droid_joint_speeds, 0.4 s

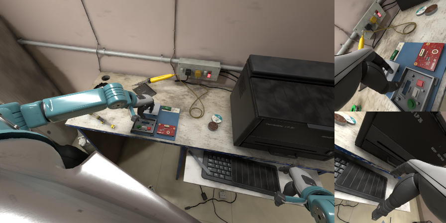R joints 2 29 -19 123 8 -75 31, 412 -232 68, 0 0 -100, 100 0 0, 96, tips 15 -12 123, 21 106 124, 4 106 125. L joints 5 58 -24 114 31 -50 33, 423 330 59, 0 -1 -100, -99 14 0, 15, tips 15 -27 124, 16 -68 126, 6 -44 71. Torso joints 329. Base. Head 31 53. Camera 123 38 626, 51 31 -80, 52 -85 0

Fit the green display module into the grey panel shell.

[0.00, 0.00, 0.00, 0.00, 0.00, 0.00, 0.00, 0.00, 0.000, 0.000, 0.000, 0.000, 0.000, 0.000, 0.000, 0.000, 0.000, 0.57, -0.69, -0.11, -0.45, -0.49, -0.59, 0.32, 0.85, 0.000, 0.000, 0.000, 0.000, 0.000, 0.000, 0.000, -0.001, 0.003, 0.000, 0.000, 0.000, 0.000, 0.00, 0.00]
